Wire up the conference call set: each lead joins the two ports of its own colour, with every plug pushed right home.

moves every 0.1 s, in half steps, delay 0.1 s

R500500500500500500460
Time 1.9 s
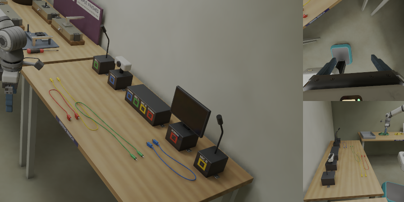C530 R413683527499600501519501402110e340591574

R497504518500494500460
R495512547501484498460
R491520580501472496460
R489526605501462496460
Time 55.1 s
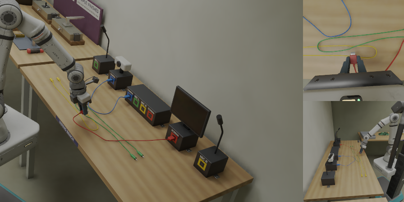C530 R470742623522596519564501424020e391625585

R625488521498506499500
R628496522501506498500
R629500521
R629500521501504498500
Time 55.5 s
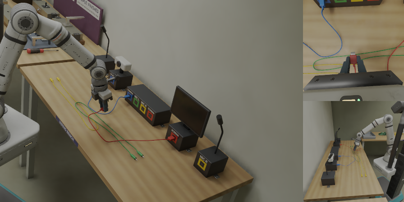C530 R495738627523596518562500421020e408629590

R629500521501504498500
R626502522501504498500
R612512521501504498500
R593522520
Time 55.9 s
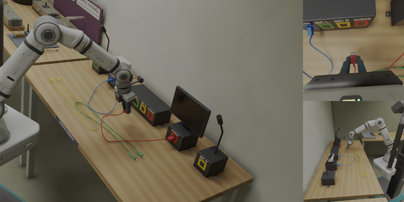C530 R522738631523596518560500420020e428640596

R570528518
R552530515
R534522513
R522510510
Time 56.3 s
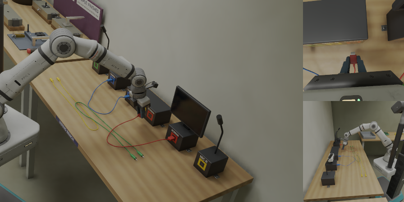C530 R538744635524596518559500419020e441651599

hold
hold
hold
hold
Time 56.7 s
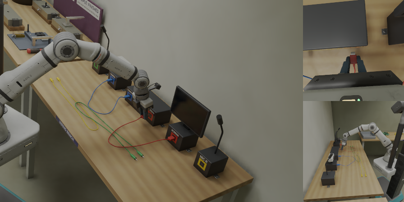C530 R541745636524595518559500419020e444653600

hold
R507500505
R512500509
R515500512
R513498511
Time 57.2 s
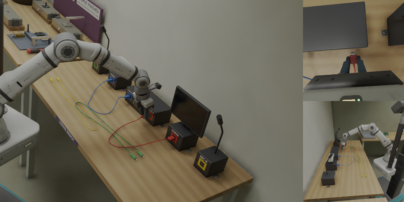C530 R542745637524595518559500419020e445654601

R515498510
R515500510
R520500514
R525500518
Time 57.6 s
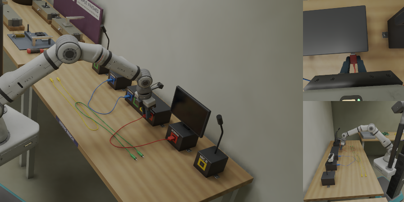C530 R544745638522596517559501419020e447657602

R527502519
hold
hold
R525502518
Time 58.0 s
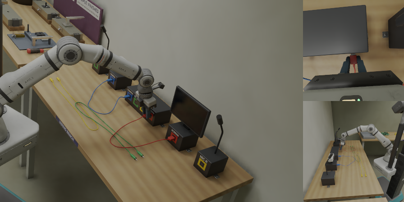C530 R544745638520597516559501419020e448658603

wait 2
R514500509
R503498503504500491510
R502498501503500493507
hold
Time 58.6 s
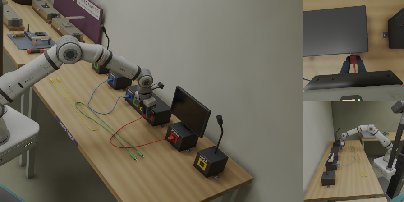C530 R544745638522596516559500419020e447657602

hold
hold
hold
hold
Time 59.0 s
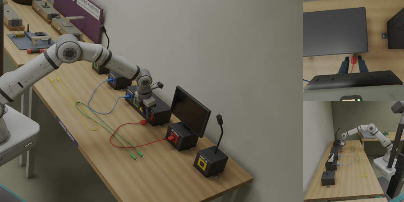C530 R544745638524595517559500419027e446656602

hold
R491502495
R485502490
R482502487
R482502487
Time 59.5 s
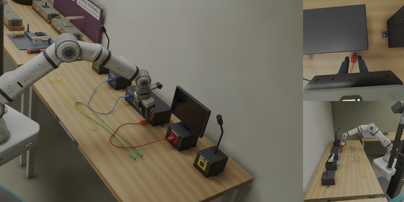C530 R542745637524595517559500419027e445655601

R483504487
R485502488
R490500492
hold
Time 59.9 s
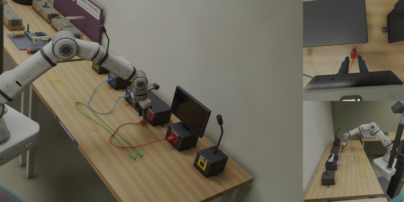C530 R539746635524595517559500419027e442652600

hold
R500500500500500500473
hold
hold
hold
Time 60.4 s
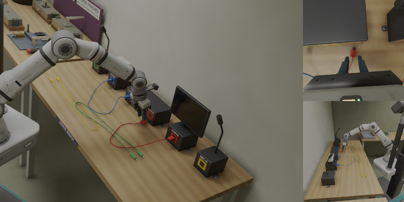C530 R538746634524595517559500419027e442651599

hold
hold
hold
hold
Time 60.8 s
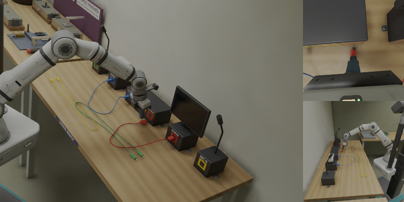C530 R538746634524595517559500419000e442651599

R505500504
R512500509
R513500511
R513500511
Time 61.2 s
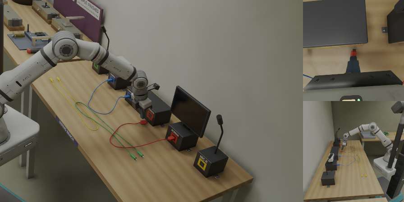C530 R540746636524595517559500419000e443652600

R514498509
R512500509
R507500505
hold
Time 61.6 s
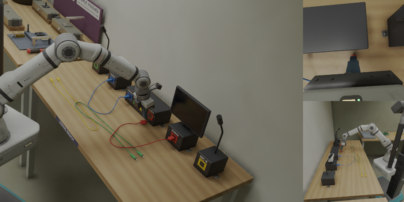C530 R543746637524595517559500419000e445655601

R500498500
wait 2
R505500504
R510500508
hold
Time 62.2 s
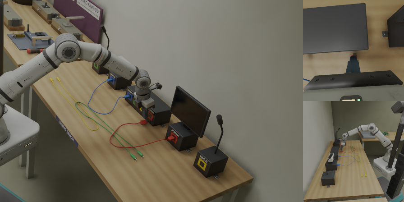C530 R543746638524595517559500419000e445655601

hold
hold
hold
hold
hold
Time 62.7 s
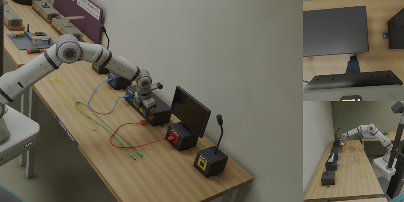C530 R544746638524595517559500419000e446656602

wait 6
R499504497508506507522
R495508496518510513500
R496510492522512515500
R494508493522512515500
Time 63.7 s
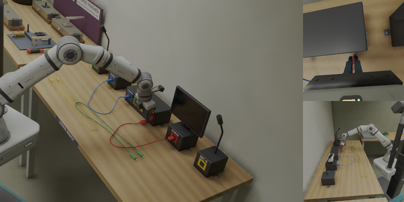C530 R543747638520595524555510417010e447657600

R495508496524512515500
R496510494525512514500
R496510494525512514500
R495508496523512513500
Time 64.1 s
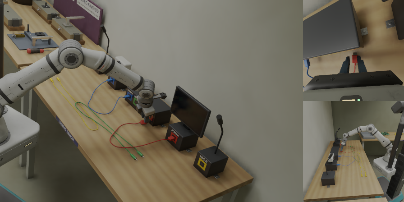C530 R543749637513591539545530416022e450659596

R495508496522510510500
R497508497519508507500
R497512497511504504500
R500518500502502501500
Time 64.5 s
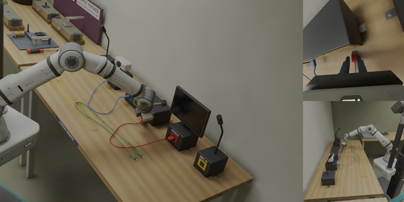C530 R542751636510585551536545418022e452660592

R499514504485500494500
R497508507471500487500
R495504507463500484500
R496506505459500483496
